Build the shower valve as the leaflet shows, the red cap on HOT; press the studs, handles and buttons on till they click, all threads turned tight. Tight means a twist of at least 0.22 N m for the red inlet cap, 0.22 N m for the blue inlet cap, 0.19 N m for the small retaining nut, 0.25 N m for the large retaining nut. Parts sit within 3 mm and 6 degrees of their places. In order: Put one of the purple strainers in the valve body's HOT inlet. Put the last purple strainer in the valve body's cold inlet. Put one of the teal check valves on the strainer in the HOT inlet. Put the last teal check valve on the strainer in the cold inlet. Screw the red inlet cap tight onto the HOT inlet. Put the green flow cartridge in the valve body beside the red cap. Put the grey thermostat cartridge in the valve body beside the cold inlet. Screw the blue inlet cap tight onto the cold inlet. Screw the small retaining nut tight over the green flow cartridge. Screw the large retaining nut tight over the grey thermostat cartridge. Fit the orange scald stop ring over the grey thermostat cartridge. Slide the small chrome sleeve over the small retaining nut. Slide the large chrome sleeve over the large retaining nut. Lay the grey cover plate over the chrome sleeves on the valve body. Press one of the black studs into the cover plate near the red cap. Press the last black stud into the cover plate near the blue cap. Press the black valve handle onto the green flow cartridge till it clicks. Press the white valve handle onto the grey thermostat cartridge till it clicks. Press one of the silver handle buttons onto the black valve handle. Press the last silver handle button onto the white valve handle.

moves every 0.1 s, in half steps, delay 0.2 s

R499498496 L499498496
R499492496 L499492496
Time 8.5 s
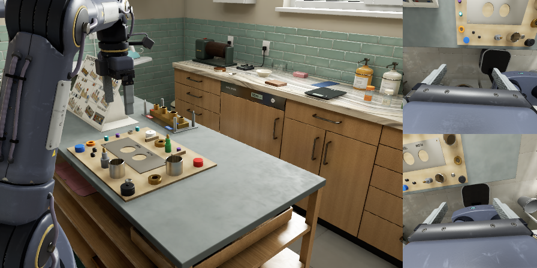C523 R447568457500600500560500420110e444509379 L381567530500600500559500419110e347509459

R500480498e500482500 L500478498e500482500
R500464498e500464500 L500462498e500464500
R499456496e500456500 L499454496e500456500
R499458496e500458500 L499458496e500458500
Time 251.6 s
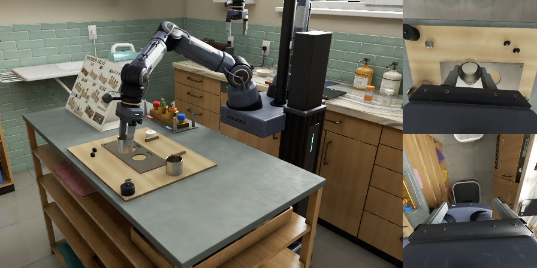C523 R547552717501600500576499565110e624496702 L436620521483598488441500581049e467540597

L523476632e544438602
L523474632e548448603
L521474632e556456602
L521476630e562464601
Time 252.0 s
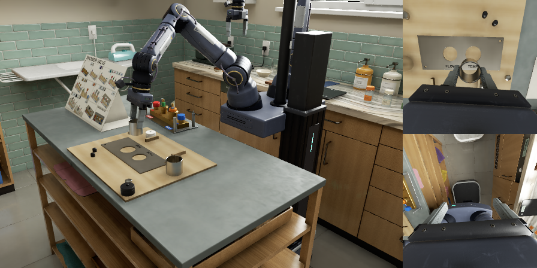C523 R547552717501600500576499565110e624496702 L440615549483598488441500581049e475524619

L521476632e567474604
L523474634e570486608
L523474632e573498607
L521476630e579508602
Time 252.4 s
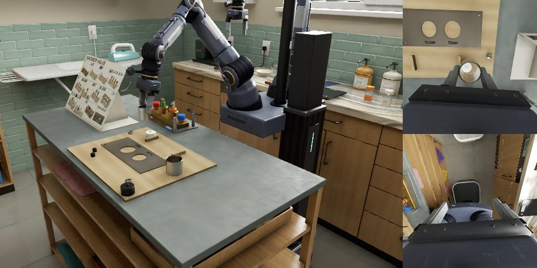C523 R547552717501600500576499565110e624496702 L444610578483598488441500581049e488516641

L521476632e587516601
L523474632e589524594
L523474630e593528581
L527478629e598532570
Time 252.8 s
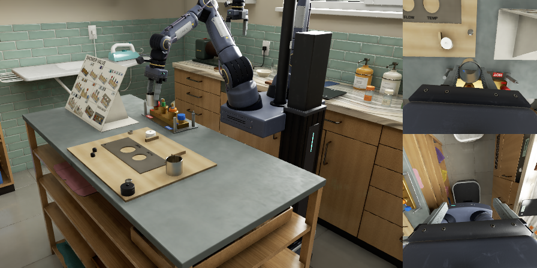C523 R547552717501600500576499565110e624496702 L449605606483598488441500581049e505517663

L531488618e589534558
L525528587e556532543
L517568552e515532528
L508568521e493522516
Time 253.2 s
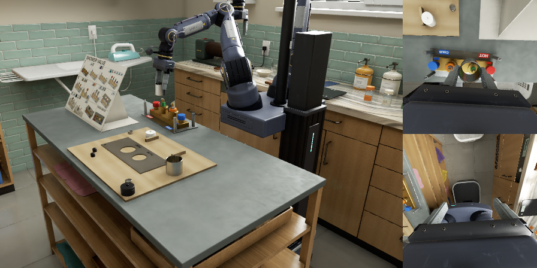C523 R547552717501600500576499565110e624496702 L454602632483598488441500581049e526523679

L503546506502500500500e485514507
L502522498
hold
L502498500
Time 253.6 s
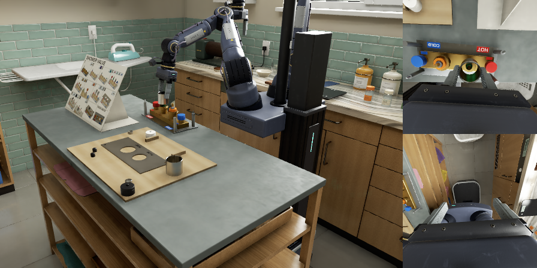C523 R547552717500600500576500565110e624496702 L456614637484598489441500581049e527528683

hold
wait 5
L499500496
hold
hold
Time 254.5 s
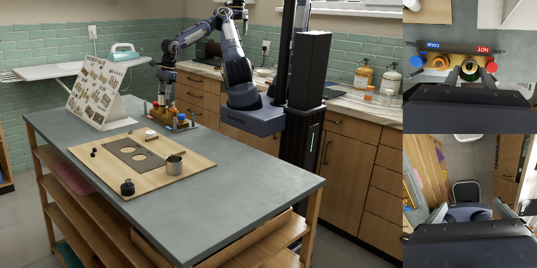C523 R547552717500600500576500565110e624496702 L456615637484598489441499581049e526529683

hold
L504500497
L504504497
L504508497
L502510498
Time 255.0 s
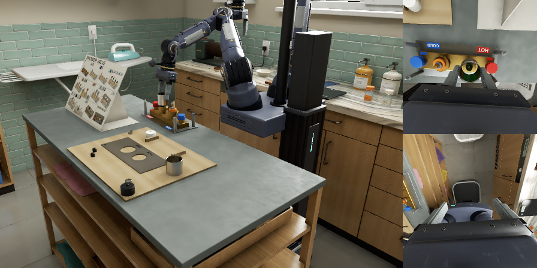C523 R547552717500600500576500565110e624496702 L456615636484598489441500581049e526529683

L502510500
L502510500
L502508498
L502508498
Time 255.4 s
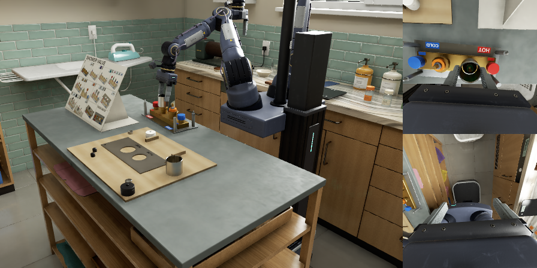C523 R547552717500600500576500565110e624496702 L456617636484598489441500581049e525529683

L502510500
L502510500
L502508498
L502508498
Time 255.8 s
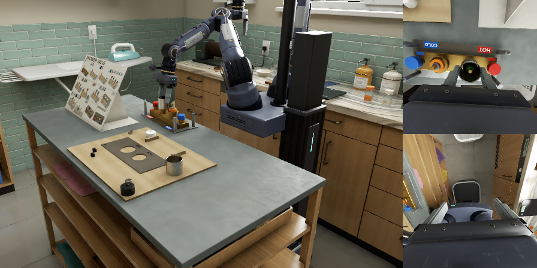C523 R547552717500600500576500565110e624496702 L456620636484598489441500581049e524529684

L500510498
L500510498
L502510500
L502508500
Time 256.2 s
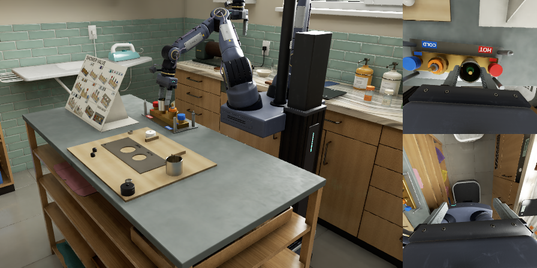C523 R547552717500600500576500565110e624496702 L456622636484598489441499581049e523530684

L502508500
L502508498
L502510498
L500510498
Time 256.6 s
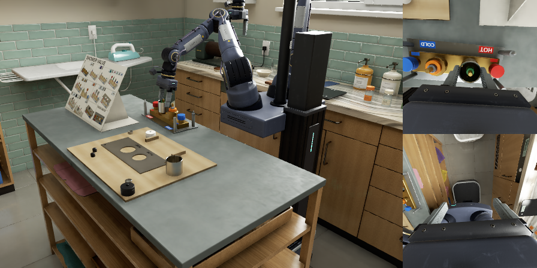C523 R547552717500600500576500565110e624496702 L456624636484598489441499581049e522531684

L500506500
L502502500
hold
hold
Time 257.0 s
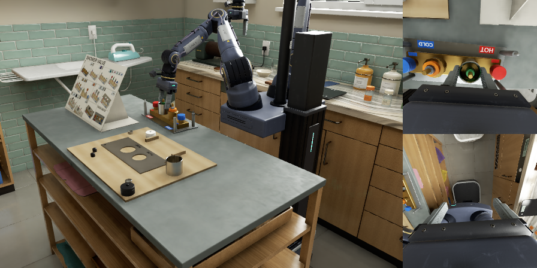C523 R547552717500600500576500565110e624496702 L456626636484598489441500581049e521531684

L502500498500500500510
Le499506504
hold
hold
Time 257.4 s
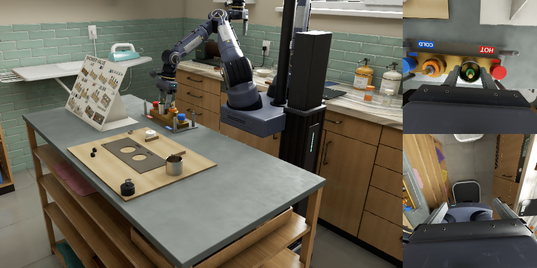C523 R547552717500600500576500565110e624496702 L456626636483598488441500581049e521531684

hold
hold
hold
hold
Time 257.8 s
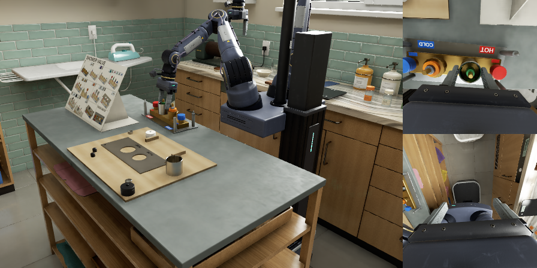C523 R547552717500600500576500565110e624496702 L456626636483598488441500581059e521532685

L502492500
L502476500
L499452492
L493426481502500500500e512476486
L490430453504500497500e487470472
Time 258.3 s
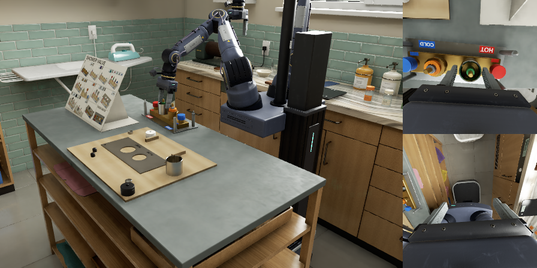C523 R547552717501600500576500565110e624496702 L456624636484598488441500581059e522531684

L489464413503500495500
L495492381
L509502375501500496500
L520502373501500496500e423468422
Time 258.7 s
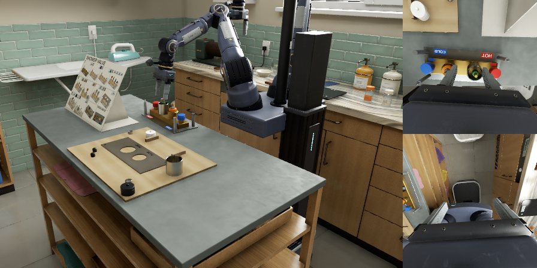C523 R547552717500600500576500565110e624497702 L454612626485598490441499581059e518524678

L525504378503500495500e431472417
L528504379503498495503e437474409
L529504377e442478402
L529502375501500496505e447484396
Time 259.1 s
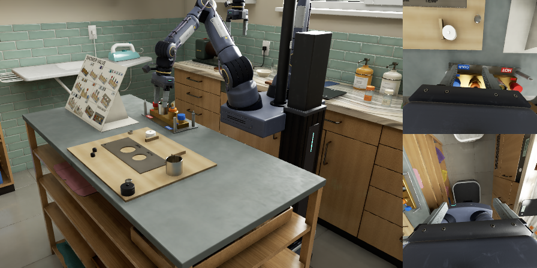C523 R547552717500600500576500565110e624496702 L457613599488599493442499581059e502516660

L527502377501500496500e453490393
L528502379501500496500e459498393
L528502379501500496500e463506395
L527502377502500498503e466518398
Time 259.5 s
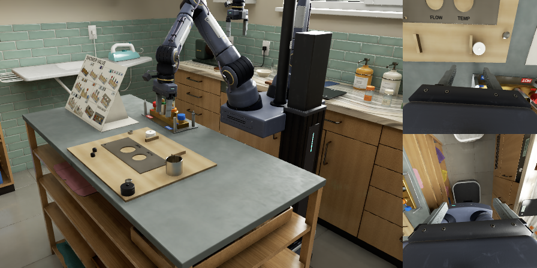C523 R547552717500600500576500565110e624496702 L463614573492600495441499581064e490512637

L529502375502500498500e464530399
L529502377501498496500e463540403
L529502377501498496500e463548405
L531502377501500496500e467558402
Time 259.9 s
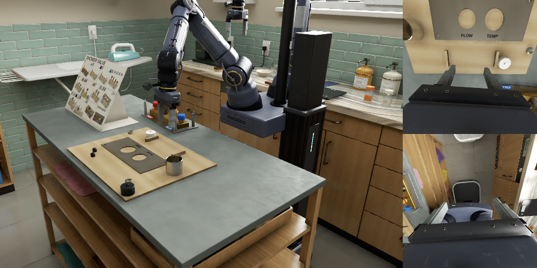C523 R547552717501600500576500565110e624496702 L468615546494600497442499581067e482516614

L531502377501500496500e477564401
L530506381502498498503e487566401
L528512392502498498500
L520518419502500498500
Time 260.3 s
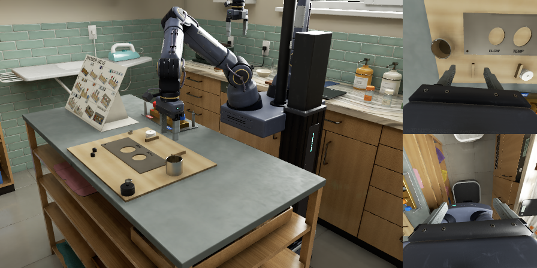C523 R547552717500600500576500565110e624496702 L473616523498600499441500581067e475528593

L512524455
L505520483
L504508497
hold
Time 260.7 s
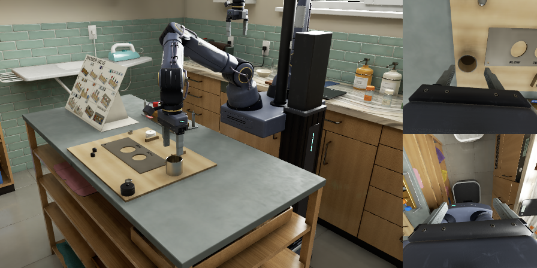C523 R547552716500600500576500565110e624496702 L478620502500600501441499581070e475540577

hold
hold
hold
hold
hold
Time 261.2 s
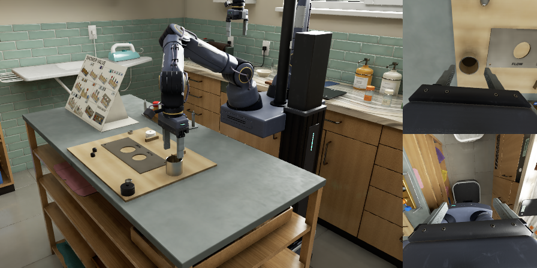C523 R547552716501600500576499565110e624496702 L478621502500600500441500581070e475540577

L502498502
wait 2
L504508501
L504518501
L504534501
L504546499
L504540499
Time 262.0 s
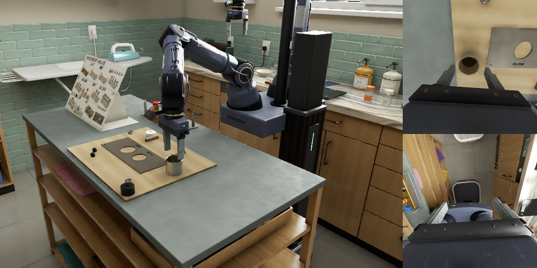C523 R547552716501600500576499565110e624496702 L478623502500600501441500581070e475541576

L502526502
L502512502
hold
hold
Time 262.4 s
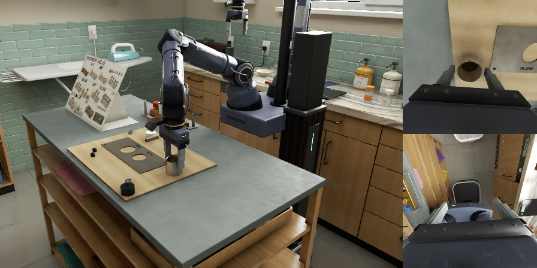C523 R547552716501600500576499565110e624496702 L479631502500600501441500581070e474545575

L500498500500500500475
hold
L502498502
hold
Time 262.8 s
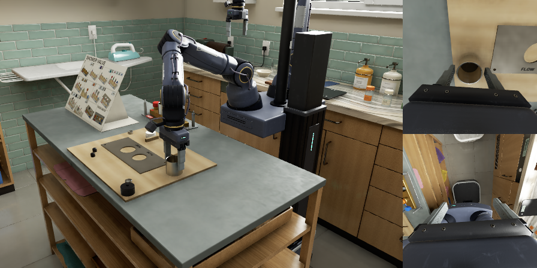C523 R547552716501600500576499565110e624496702 L479632502500600501441500581070e474545575

hold
hold
hold
hold
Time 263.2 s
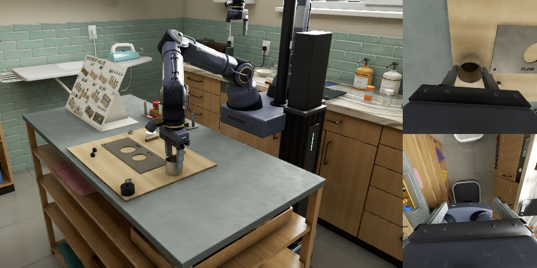C523 R547552716501600500576499565110e624496702 L479632502500600501441500581055e474545575

L502482502
L500466510e499484516
L497454543e496462545
L496450582e497438574
L493454611
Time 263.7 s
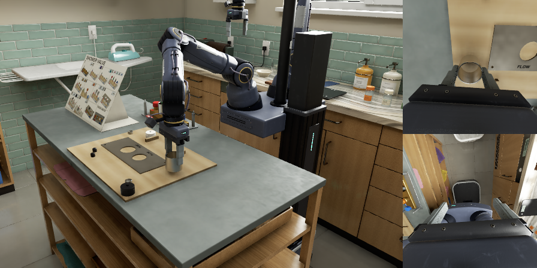C523 R547552716501600500576499565110e624496702 L478628504500600500441500581055e474543576

L491464625
L490468632e527422607
L492470631e537430607
L493472623e554430590
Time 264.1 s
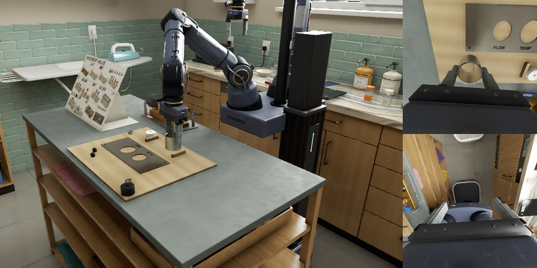C523 R547552717501600500576499565110e624496702 L476619528500600500441500581055e475527595

L493476613e566434574
L492476607e558452577
L492476607e544472592
L492474615e539488607
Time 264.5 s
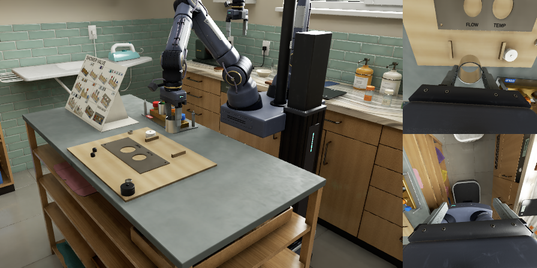C523 R547552717501600500576499565110e624496702 L474613553500600500441500581055e487512615

L493472623e540500623
L491472625
L490470632500500500500
L490472632
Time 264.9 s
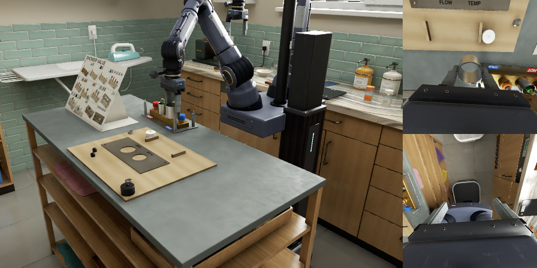C523 R547552717501600500576499565110e624496702 L472608578500600500441500581055e496509637

L490476632
L491490623e566536590
L492522605e545538569
L495548576
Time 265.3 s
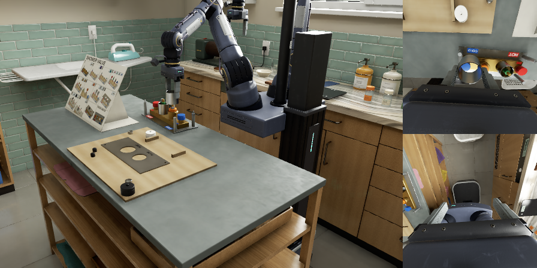C523 R547552717501600500576499565110e624496702 L470603606500600499441500581055e511514663

L497550539
L499536508
L502518498
hold
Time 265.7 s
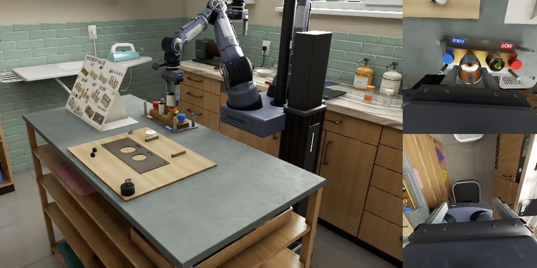C523 R547552717500600500576500565110e624496702 L469611620500600499441500581055e516520674

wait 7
L502500498
hold
hold
hold
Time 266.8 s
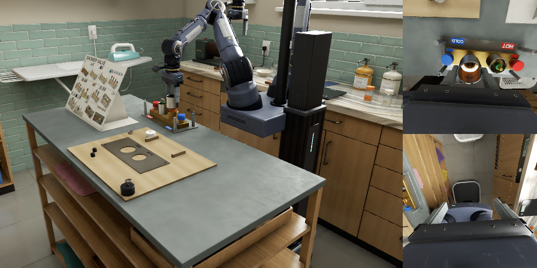C523 R547552717501600500576500565110e624496702 L469613620500600500441500581055e515520673

L500502498
L500506498
L502508498
L504510499
L502510500
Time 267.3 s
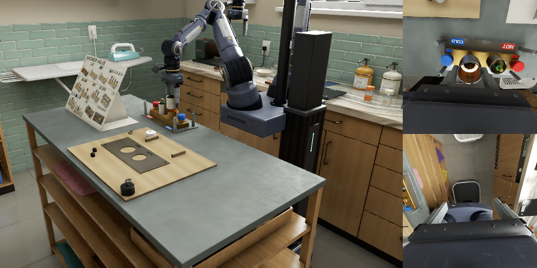C523 R547552717500600500576500565110e624496702 L468614620500600500441500581055e514520673

L502508498
L502508498
L502510500
L502510500
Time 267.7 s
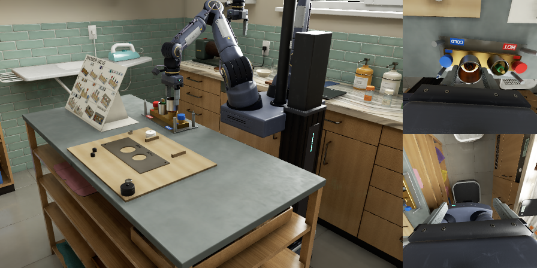C523 R547552717500600500576500565110e624496702 L468616619500600500441500581055e513521673

L502508500
L502508498
L502510498
L500510498
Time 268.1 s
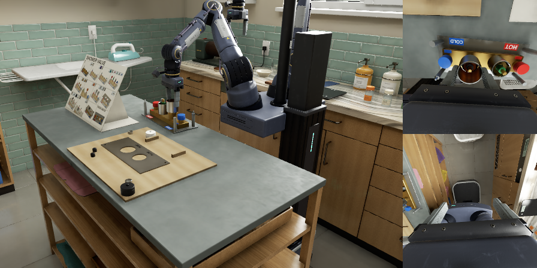C523 R547552717500600500576500565110e624496702 L469618620500600500441500581055e512521672

L500510498
L500508498e493510505
L502508498
L502510498
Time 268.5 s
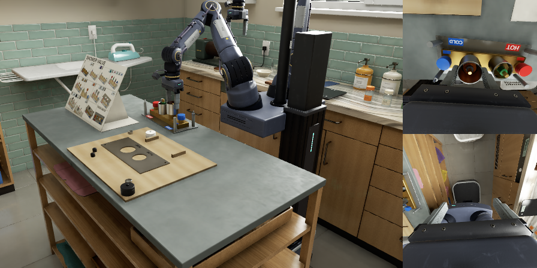C523 R547552717500600500576500565110e624496702 L469621620500600500441500581055e510522672

L502510498
L500508498
L500508498
L500508498
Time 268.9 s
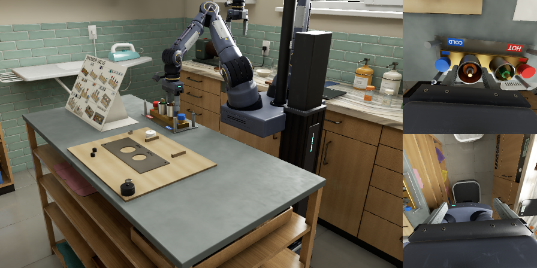C523 R547552717500600500576500565110e624496702 L469623620500600500441500581055e509523673

L502510498
L502510498
L500508498
L500506498
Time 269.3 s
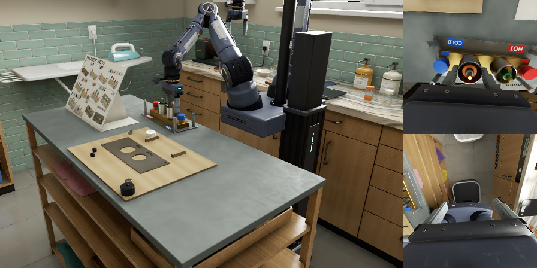C523 R547552717500600500576500565110e624496702 L469625620500600500441500581055e507523672

hold
hold
L502498498
hold
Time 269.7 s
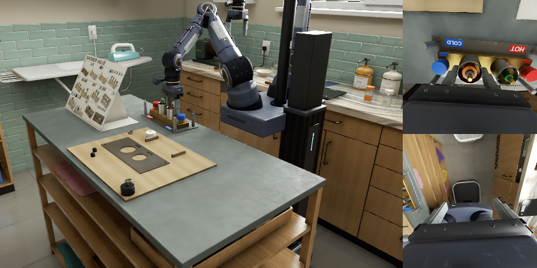C523 R547552717500600500576500565110e624496702 L469626620500600500441500581055e506524672

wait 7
L502498500500500500510
hold
hold
hold
L500498498
L497492494
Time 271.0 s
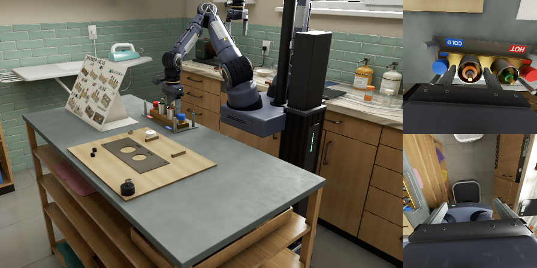C523 R547552717500600500576500565110e624496702 L469626620500600500441500581065e507524672

L489486484500492500500
L472486466500474500500
L457490449500450500500
L451494438500430500500e430538482
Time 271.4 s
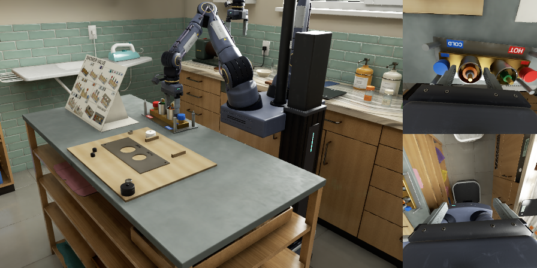C523 R547552717500600500576500565110e624496702 L467625618500600500439500579065e506524672

L455496431500418500500e425546479
L460498424500412500500e426542470
L466498423500412502495e430540461
L474498419500412502500e434540457
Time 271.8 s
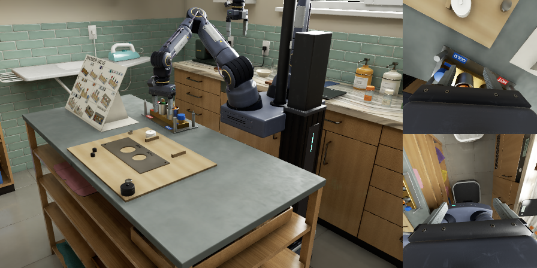C523 R547552717500600500576500565110e624496702 L457624606501600500409501541065e492531667

L478496419500414500492e439536452
L481496414500410500500e442536445
L482498418500412502491e449534442
L483498416498412500500e453536439
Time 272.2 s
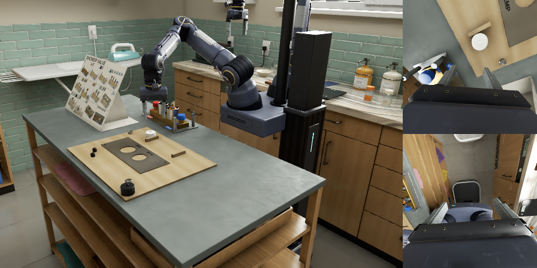C523 R547552717500600500576500565110e624496702 L451623588501600500403501476063e477539657

L484498418500414500497e456538437
L484498418500412502500e460536434
L484496418500412502497e466534431
L484496418500412500500e471534428
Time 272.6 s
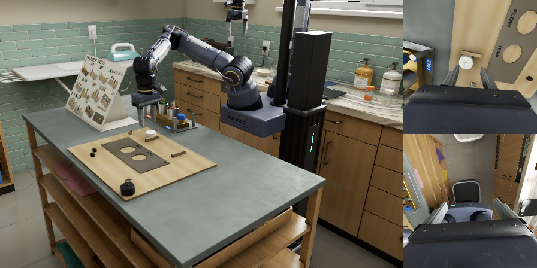C523 R547552717500600500576500565110e624496702 L446623570501600500438501421051e466547644

L483498416500410500500e475536425
L483500416498410500500e481532424
L484504418498410500500e485534424
L485510427500412502500e492530428
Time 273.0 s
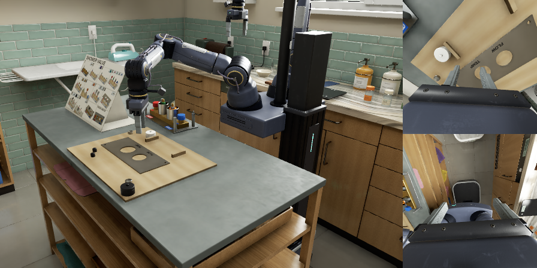C523 R547552717501600500576500565110e624496702 L442623552501600501499501400048e459555628

L490514443500426502497e494530444
L496516468498458502500e497520470
L498516490498486500500e499512492
L502508500
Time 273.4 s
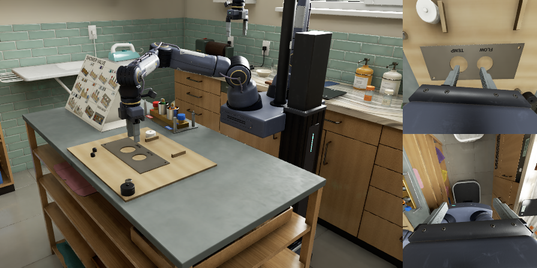C523 R547552716501600500576500565110e624496702 L439625537501600501559501419048e457562612

hold
hold
hold
hold
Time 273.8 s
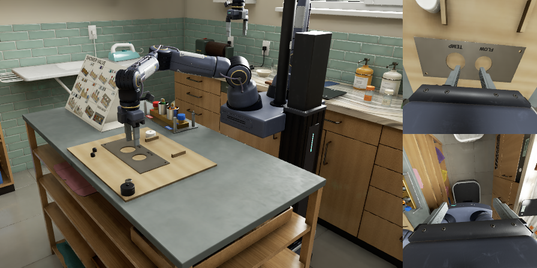C523 R547552717501600500576499565110e624496702 L438628535500600500564500423045e457563611

hold
hold
hold
L504498501
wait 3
L502504500
L502510500500498502500
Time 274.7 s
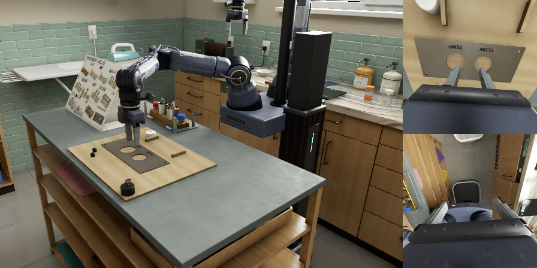C523 R547552717501600500576499565110e624496702 L439628536500600500564500423045e457563611

L502522500
L504532497
L504534497
L504534499
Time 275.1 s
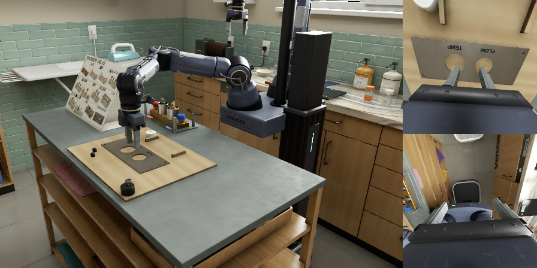C523 R547552717501600500576499565110e624496702 L439631535500600500565500424045e456564611

L504526499e498520500
L502516500e498516502
hold
hold
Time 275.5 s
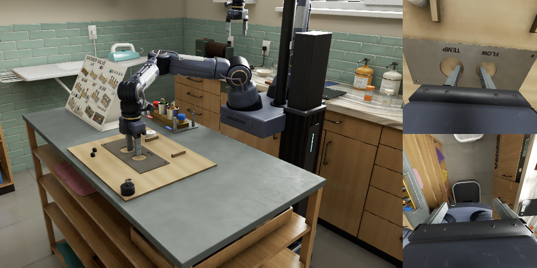C523 R547552717501600500576499565110e624497702 L439638535500600500565500424045e456568611

hold
L502498500500500500461
hold
hold
hold
